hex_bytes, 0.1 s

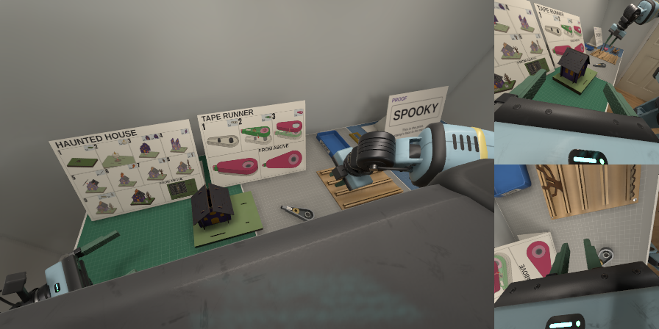R 299 481 346, 5 95 32, 30 29 -91, 27. L -302 464 111, 72 14 68, 69 1 -73, 109. Base. Camera 624, 0 76 65, 100 0 0

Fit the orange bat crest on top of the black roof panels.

9288758117C38367F4C00800800800800800800016800800800
